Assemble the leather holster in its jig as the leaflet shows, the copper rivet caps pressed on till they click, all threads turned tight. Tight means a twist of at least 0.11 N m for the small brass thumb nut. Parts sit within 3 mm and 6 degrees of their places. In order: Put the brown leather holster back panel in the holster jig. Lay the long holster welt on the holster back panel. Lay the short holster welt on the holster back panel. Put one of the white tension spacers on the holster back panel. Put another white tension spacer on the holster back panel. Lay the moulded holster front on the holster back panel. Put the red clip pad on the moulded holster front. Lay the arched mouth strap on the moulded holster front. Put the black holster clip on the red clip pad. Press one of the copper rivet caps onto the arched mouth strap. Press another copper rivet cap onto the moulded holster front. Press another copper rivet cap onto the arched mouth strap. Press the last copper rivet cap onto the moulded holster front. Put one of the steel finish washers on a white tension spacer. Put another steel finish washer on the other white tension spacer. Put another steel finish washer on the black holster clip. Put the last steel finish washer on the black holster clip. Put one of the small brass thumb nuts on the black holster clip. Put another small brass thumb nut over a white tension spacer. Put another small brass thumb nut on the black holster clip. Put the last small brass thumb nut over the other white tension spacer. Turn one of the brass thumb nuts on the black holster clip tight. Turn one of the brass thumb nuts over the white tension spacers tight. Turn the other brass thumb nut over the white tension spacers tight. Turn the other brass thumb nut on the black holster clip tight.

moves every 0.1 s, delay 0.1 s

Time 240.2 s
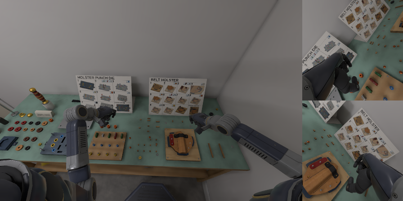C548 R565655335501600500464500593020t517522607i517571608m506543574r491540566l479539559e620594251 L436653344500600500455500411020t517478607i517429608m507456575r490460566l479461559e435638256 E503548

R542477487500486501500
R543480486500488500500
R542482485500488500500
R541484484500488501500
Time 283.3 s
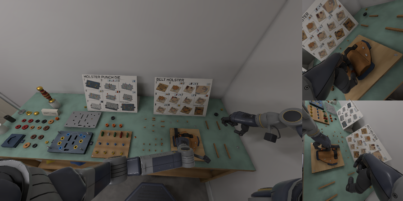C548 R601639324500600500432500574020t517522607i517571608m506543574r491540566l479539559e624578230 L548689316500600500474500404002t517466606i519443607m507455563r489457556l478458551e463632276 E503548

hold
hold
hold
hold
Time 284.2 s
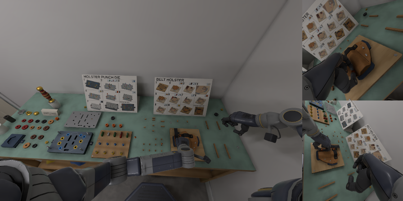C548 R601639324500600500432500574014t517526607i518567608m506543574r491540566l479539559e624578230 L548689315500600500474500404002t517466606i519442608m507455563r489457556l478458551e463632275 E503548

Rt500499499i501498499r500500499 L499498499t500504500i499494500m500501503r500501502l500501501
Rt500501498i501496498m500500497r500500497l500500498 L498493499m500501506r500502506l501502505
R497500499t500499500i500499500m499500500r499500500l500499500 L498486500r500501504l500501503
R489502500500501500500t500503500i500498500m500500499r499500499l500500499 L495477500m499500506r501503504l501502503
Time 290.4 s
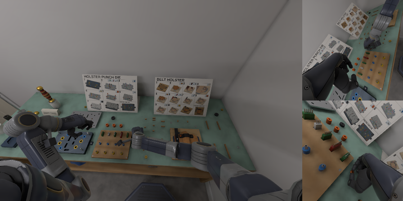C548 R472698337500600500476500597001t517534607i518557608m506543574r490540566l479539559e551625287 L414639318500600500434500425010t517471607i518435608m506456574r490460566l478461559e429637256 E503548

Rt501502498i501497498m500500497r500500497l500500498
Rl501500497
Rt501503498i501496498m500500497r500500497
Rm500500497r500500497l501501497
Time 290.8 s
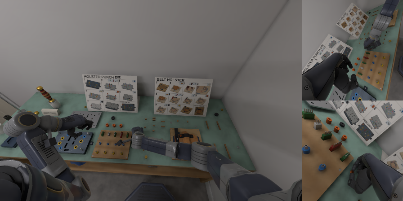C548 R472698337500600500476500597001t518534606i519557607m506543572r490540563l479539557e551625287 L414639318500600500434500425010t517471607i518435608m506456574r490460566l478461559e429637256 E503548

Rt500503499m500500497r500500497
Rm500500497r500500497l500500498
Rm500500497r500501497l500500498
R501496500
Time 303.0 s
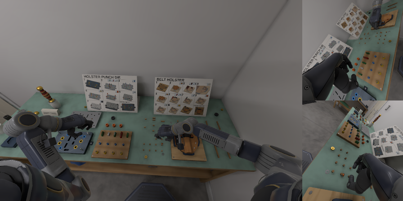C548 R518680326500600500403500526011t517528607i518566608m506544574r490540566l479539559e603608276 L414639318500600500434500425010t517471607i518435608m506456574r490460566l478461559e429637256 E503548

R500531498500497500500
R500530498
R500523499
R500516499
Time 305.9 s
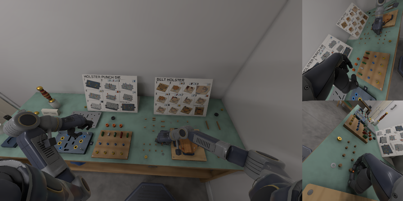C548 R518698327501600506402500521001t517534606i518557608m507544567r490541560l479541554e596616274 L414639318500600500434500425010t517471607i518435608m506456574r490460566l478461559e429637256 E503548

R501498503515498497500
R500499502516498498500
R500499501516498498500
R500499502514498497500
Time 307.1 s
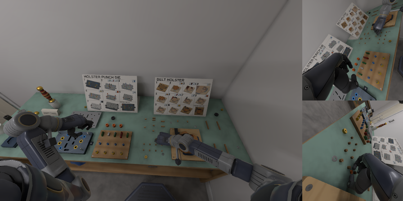C548 R518697331506591540401500515008t517529606i518562607m507544567r490541560l479541554e597620264 L414639318500600500434500425010t517471607i518435608m506456574r490460566l478461559e429637256 E503548

Ri499503500m500500506r499500503
hold
Ri500499500m500500503r500500502l500500502
Rr500500502
R500499499
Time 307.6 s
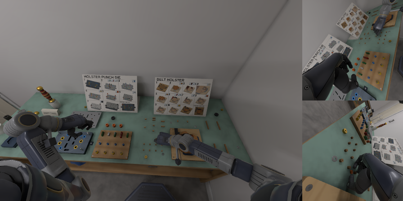C548 R518697331506592540401500515012t517528606i517566607m507543574r490541564l478540558e597620264 L414639318500600500434500425010t517471607i518435608m506456574r490460566l478461559e429637256 E503548

R501495499498500500500r500499501l500499501
R501491499495500501500r500499501
R500491499490500501500
R500493499486500502500l501499501
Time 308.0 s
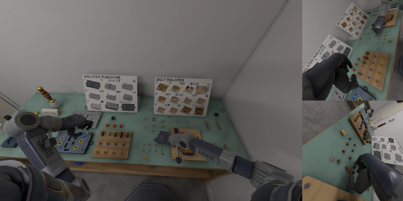C548 R518695330505594535401500515012t517528606i517566607m507543574r490540565l478540559e599619266 L414639318500600500434500425010t517471607i518435608m506456574r490460566l478461559e429637256 E503548

R501494500484500503500
R501493500484500503500
R500493499484500502500
R499494499486500502500e494495514
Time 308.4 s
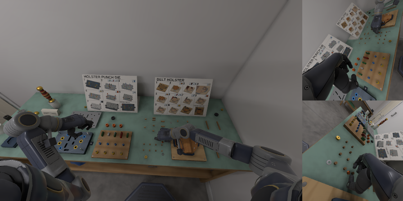C548 R518693329502599511401500515012t517528606i517566607m507543574r490540566l479539560e599612277 L414639318500600500434500425010t517471607i518435608m506456574r490460566l478461559e429637256 E503548

R499496499492500502500
R500498499497500501500
hold
hold
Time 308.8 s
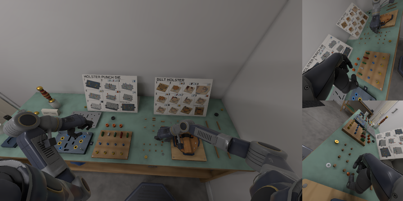C548 R518691329500600500401500515012t517528606i517566607m507543574r490540566l479539560e598611280 L414639318500600500434500425010t517471607i518435608m506456574r490460566l478461559e429637256 E503548

hold
R501510499500497500500
R501518499500495500500
R500516499500496500500
R501510499
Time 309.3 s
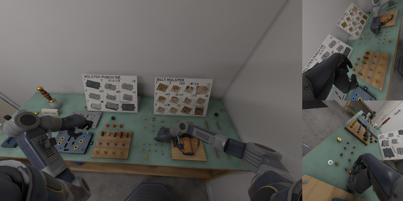C548 R518696329500600500401500510012t517528606i517566607m507543574r490540566l479539560e595613280 L414639318500600500434500425010t517471607i518435608m506456574r490460566l478461559e429637256 E503548

R501505499
hold
hold
Rt500504500i500496501
Rt500505500
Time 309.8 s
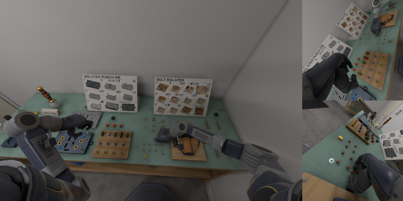C548 R518698329500600500400500510011t517528606i517566607m507543574r490540566l479539560e594614280 L414639318500600500434500425010t517471607i518435608m506456574r490460566l478461559e429637256 E503548

Ri500496500
Ri500495500
Rt500501500
Rt500501500i500496500
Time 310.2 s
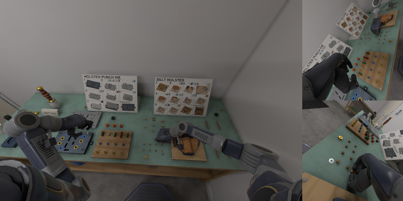C548 R518698329500600500400500510004t517533606i518561607m507543574r490540566l479539560e594614280 L414639318500600500434500425010t517471607i518435608m506456574r490460566l478461559e429637256 E503548

Rt500502500i500496500
Rt500503500i500496500
Rt500500499i500499500
Rt501502498i501498498m500500498r500500498l500501498
Rm500500497r500500497l501500497
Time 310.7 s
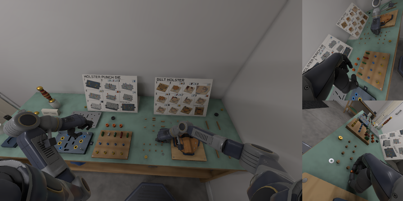C548 R518698329500600500400500510001t517534607i518558608m507543574r490540566l479539560e594614280 L414639318500600500434500425010t517471607i518435608m506456574r490460566l478461559e429637256 E503548

Rt500504499i500497499m500500497l501500497
Rt500503499m500500497r500500497l501500497
Rm500500497r500500497
R500500499m500500497l500500498
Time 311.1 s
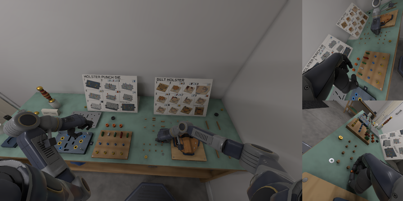C548 R518698329500600500400500510001t517534606i518558607m507544571r490540562l479539556e594614280 L414639318500600500434500425010t517471607i518435608m506456574r490460566l478461559e429637256 E503548

R500497499m500500497r500500497l500501498
R500493499
R500490499t501504499i501496499m500500497r500501498l500501498
R500487499e506492504
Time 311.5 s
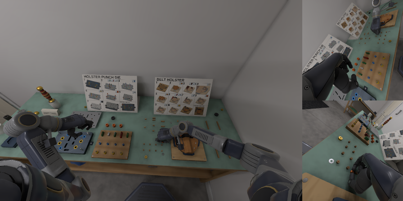C548 R518697329500600500400500510001t517534606i518557607m507544567r490540559l479540554e594614280 L414639318500600500434500425010t517471607i518435608m506456574r490460566l478461559e429637256 E503548

R500478499e510487505
R501470499t500504498m500501499r500501499l500501500e512484504
R501468499
R500471499
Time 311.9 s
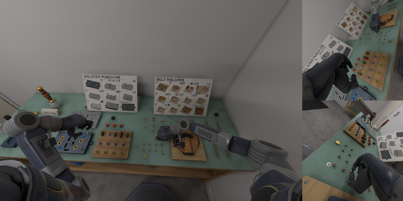C548 R518687329500600500400500510001t518534607i519557608m507544565r490541558l479541552e599609282 L414639318500600500434500425010t517471607i518435608m506456574r490460566l478461559e429637256 E503548

R500483499
hold
R500499499
hold
R502500499
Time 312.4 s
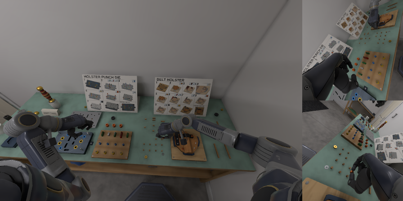C548 R518680329500600500400500510001t518534606i519557608m507545564r490542558l478541552e601605282 L414639318500600500434500425010t517471607i518435608m506456574r490460566l478461559e429637256 E503548

R512500500500498500500
R524499500500495500500
R537499501500493500500e512496488
R546500501500492500500e513495487
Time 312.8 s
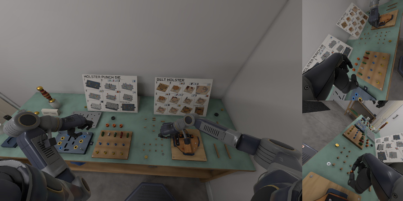C548 R524680329500600500400500506001t518534606i519557608m507545564r490542558l478541552e603605280 L414639318500600500434500425010t517471607i518435608m506456574r490460566l478461559e429637256 E503548

R550500501500491500500e512495487
R550500501500490500500e509495490
R550500502500490500500e507494494
R550500502500490500500e506494497
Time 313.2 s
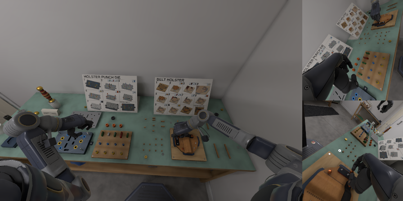C548 R545680330500600500400500493001t518534606i519557608m507545564r490542558l478541552e608603274 L414639318500600500434500425010t517471607i518435608m506456574r490460566l478461559e429637256 E503548

R550499502500490499500e505493500
R547500501500491499500e503494503
R537506501500493500500e499497505
R525512500500495500500
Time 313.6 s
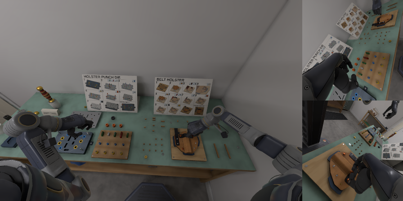C548 R567680331500600501402500478001t518534606i519557608m507545564r490542558l478541552e611600273 L414638318500600500434500425010t517471607i518435608m506456574r490460566l478461559e429637256 E503548

R512517500
R504519499
R500512499
R499503499500500499500
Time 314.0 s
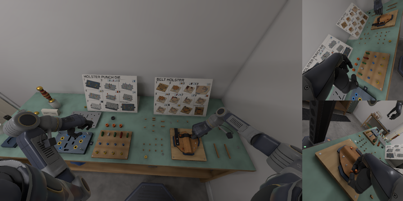C548 R574687332499600500404499474001t518534606i519557608m507545564r490542558l478541552e608602275 L414639318500600500434500425010t517471607i518435608m506456574r490460566l478461559e429637256 E503548

hold
R500499499
hold
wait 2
Ri500496497r499501500
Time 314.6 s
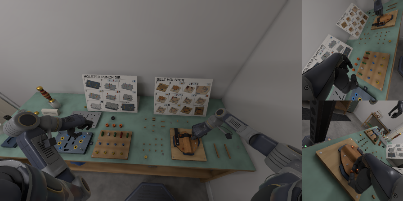C548 R574688332500600500404500474001t518534606i519557608m507545564r490542558l478541552e608603275 L414639318500600500434500425010t517471607i518435608m506456574r490460566l478461559e429637256 E503548

hold
R499499499
hold
hold
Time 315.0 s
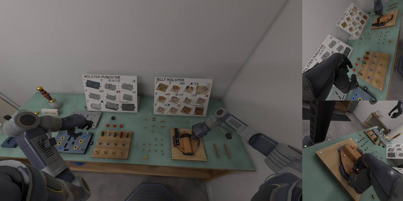C548 R574688332500600500404500474001t518534607i519557607m507545564r490542558l478541553e608603275 L414639318500600500434500425010t517471607i518435608m506456574r490460566l478461559e429637256 E503548

hold
R499499500t501506497i501495497r500500499l500500499
R498499500i501494497m500500499
R498500500t501507497r500501499
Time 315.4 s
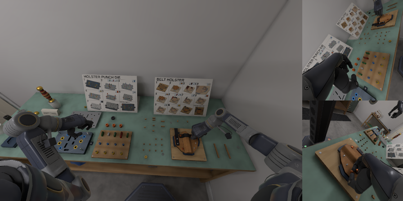C548 R574688332500600500404500474001t518534607i519557607m507545564r490542557l478541552e608603275 L414639318500600500434500425010t517471607i518435608m506456574r490460566l478461559e429637256 E503548

R499501499r500501499
R500502499
R500503499l500500499
R500504499
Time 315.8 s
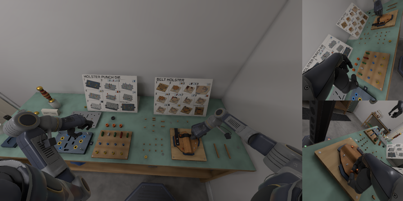C548 R573689332500600500404500474001t518534607i519556607m507545563r490543556l478541551e607603276 L414639318500600500434500425010t517471607i518435608m506456574r490460566l478461559e429637256 E503548

R500505499
R500506499
R500507499
hold
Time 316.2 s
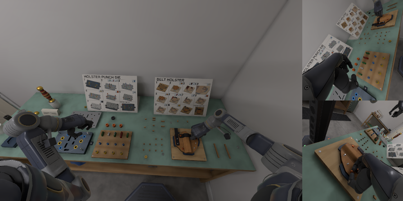C548 R574690333500600500403500474001t518534606i519557607m507545563r490543556l478541551e606604276 L414639318500600500434500425010t517471607i518435608m506456574r490460566l478461559e429637256 E503548

hold
R499500499
R499494499
R499494499
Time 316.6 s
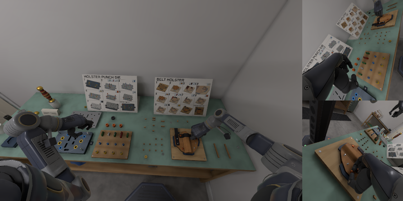C548 R573690332500600500404500474001t518534606i518557608m507545563r490543556l478541551e606604276 L414639319500600500434500425010t517471607i518435608m506456574r490460566l478461559e429637256 E503548

hold
R500498498
hold
hold
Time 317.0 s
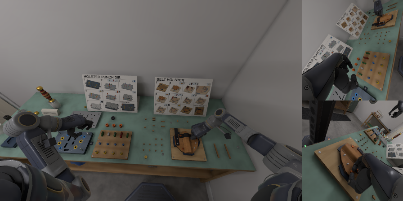C548 R573689332500600500404500474001t518535606i518557608m507545563r490543556l478541551e607604275 L414638318500600500434500425010t517471607i518435608m506456574r490460566l478461559e429637256 E503548

hold
R500500499t500503499i501497498
R501502499t500499500i500499500
Rt500498500i500502500
Rt500497500i499503500
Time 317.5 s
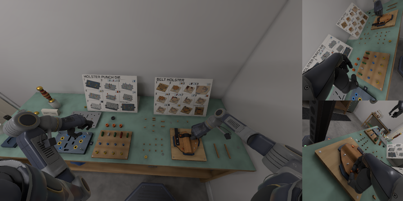C548 R574689332500600500404500474001t518534606i518557608m507545563r490543556l478541551e607604275 L414639318500600500434500425010t517471607i518435608m506456574r490460566l478461559e429637256 E503548

Rt500496500i499505500
R500498499t500496500i499506500m500499505r500498503l501499504e501496503
R500493499m500500506r500499503l501499503
R499487500m500500506r500498507l501498506
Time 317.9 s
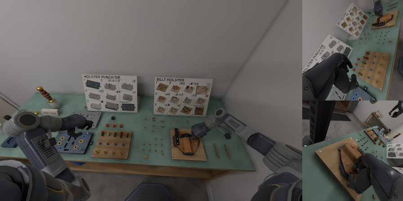C548 R574689332500600500404500474008t518530606i518563608m507544566r490542558l478541553e607603276 L414639318500600500434500425010t517471607i518435608m506456574r490460566l478461559e429637256 E503548

R500480501m499500506r500500504l500499503
R502476503500502500500t499497500i500503500r500500504l500500503
R505482513500513500500m500500503r500500502l500500502
R508492523500525500500r500500502e502498498
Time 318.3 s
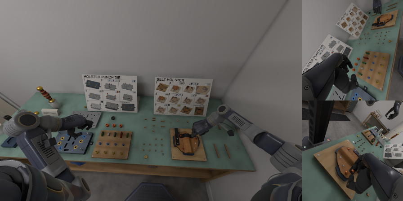C548 R574680334500600500403500478012t518528606i517566608m506544573r490541563l478540557e610600275 L414639318500600500434500425010t517471607i518435608m506456574r490460566l478461559e429637256 E503548

R510498528500531500500m500500501l501500502e501500499
R511499531500532501500r500499501e499502499
R511500532501532500500r500499501e498504500
R511500531501531500500r500499501e498503501
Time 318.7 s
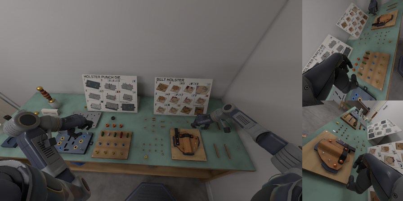C548 R579679347500600500403500524014t517527606i517567608m506544574r490541565l479539559e610600274 L414639318500600500434500425010t517471607i518435608m506456574r490460566l478461559e429637256 E503548

R510500527501528500500e498502502
R507500522501524500500e499501502
R504500513501514500500
hold
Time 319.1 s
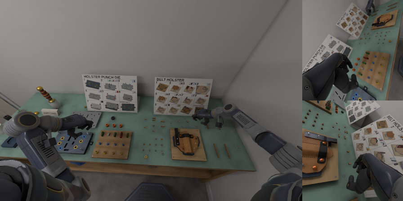C548 R583679359499600500420499560014t517527606i517567608m506544574r490540566l479540560e610600274 L414639318500600500434500425010t517471607i518435608m506456574r490460566l478461559e429637256 E503548

hold
hold
hold
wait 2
R499511499
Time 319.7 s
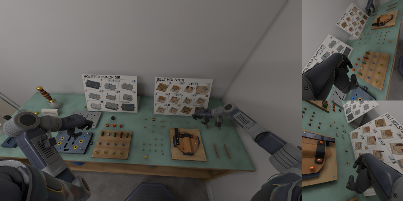C548 R583680359500600501420499560014t517527606i517567608m506544574r490540566l479540560e610600274 L414639318500600500434500425010t517471607i518435608m506456574r490460566l478461559e429637256 E503548

R499523499
R499529499
R500529499
R500525499
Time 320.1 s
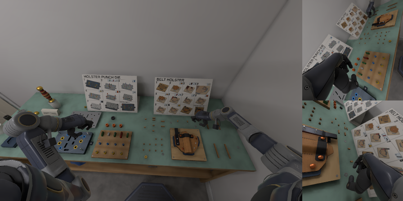C548 R583688359499600500420499560014t517527606i517567608m506544574r490540566l479540560e605605276 L414639318500600500434500425010t517471607i518435608m506456574r490460566l478461559e429637256 E503548

R500519499
R500512499
R499507499
R499503499
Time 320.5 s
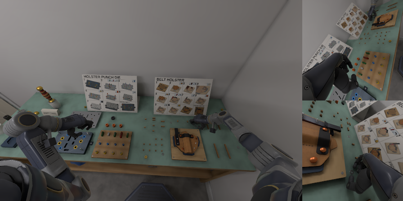C548 R583697359499600500420499560014t517527606i517567608m506544574r490540566l479540560e600610279 L414639318500600500434500425010t517471607i518435608m506456574r490460566l478461559e429637256 E503548

hold
hold
Rt501504500i500496500
Rt500505500
Ri500495500
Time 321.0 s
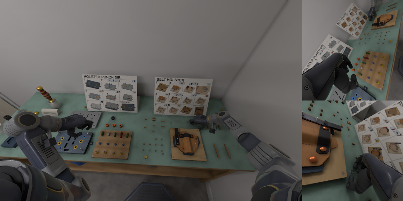C548 R583698359499600501420499560013t517527606i518566607m506544574r490540566l479540560e599610279 L414639318500600500434500425010t517471607i518435608m506456574r490460566l478461559e429637256 E503548

Ri500496500
Rt500502500i500496500
Ri500496501
Rt500503501i500496501
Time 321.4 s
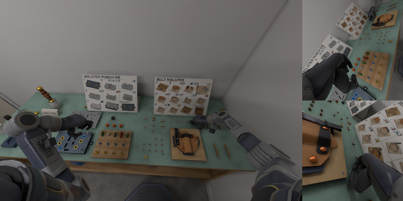C548 R583698359500600501420499560005t517532606i518561607m506544574r490540566l479540560e599610279 L414639318500600500434500425010t517471607i518435608m506456574r490460566l478461559e429637256 E503548

Ri500496501
Rt501500500i500499500
Rt501502498i501498498m500500499r500500499l500500499
Rt501503497i501497497m500500497r500500497l500500497
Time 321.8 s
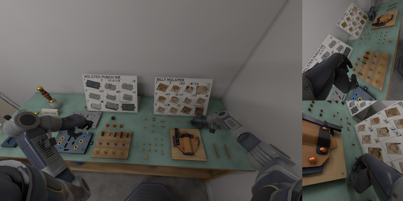C548 R583698360499600501420499560003t517533607i518559608m506544574r490540566l479540560e599610279 L414639318500600500434500425010t517471607i518435608m506456574r490460566l478461559e429637256 E503548

Rt501504498i501496498
Rm500500497r500500497l501500497
Rt500503499m500500497r500500497l501501498
hold
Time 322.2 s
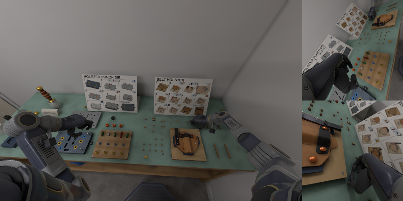C548 R583698359499600501420499560003t518533606i519559607m506544571r490540563l479540556e599610279 L414639318500600500434500425010t517471607i518435608m506456574r490460566l478461559e429637256 E503548

R500497498m500500497r500500497l500500498
R501494498e505495501
R501492499t500504498m500500497r500501498l500500498
R500491499
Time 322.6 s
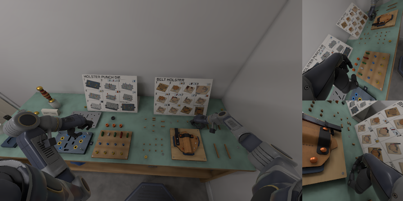C548 R583697359500600500420499560003t517533607i519559608m506544567r490540559l479540554e600609279 L414639318500600500434500425010t517471607i518435608m506456574r490460566l478461559e429637256 E503548

R499488499
R500484499t501504498m500501499r500501499l500501499
R500476499
R500470499
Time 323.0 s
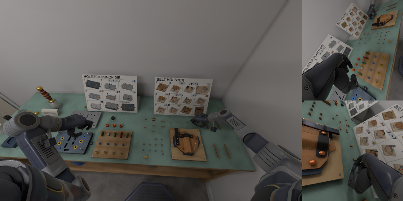C548 R583692359500600501420499560003t517533607i519559608m506544565r490541558l478541553e604607277 L414639318500600500434500425010t517471607i518435608m506456574r490460566l478461559e429637256 E503548

R500472499
R499478499499500500500e509487499
R499487499e505490501
Re501497501
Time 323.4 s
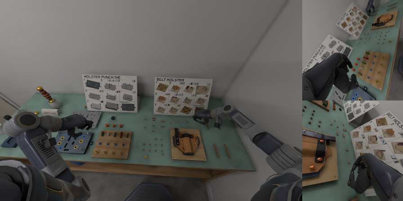C548 R583681359500600500420500560004t517533607i519559608m506545565r490541558l478541552e609601275 L414639318500600500434500425010t517471607i518435608m506456574r490460566l478461559e429637256 E503548

hold
hold
R496499487500501500500t501505497i501495498r500501500
R491499473500503500500t501508496i501493497r500501499
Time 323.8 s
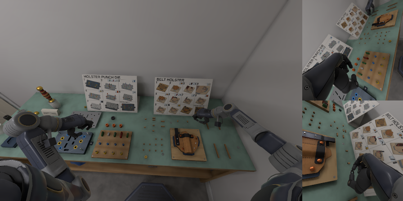C548 R583680359500600500420500560004t517533607i519559608m506545565r490541558l478541552e610600274 L414639318500600500434500425010t517471607i518435608m506456574r490460566l478461559e429637256 E503548

R488500462501504500500i501492497m500500499l500500499e515500464
R486500455501505500500t501508496i501492496r499501499e516496460
R485499451500505500500m500500498e514494459
R484500452499505500500r500501499e510494461
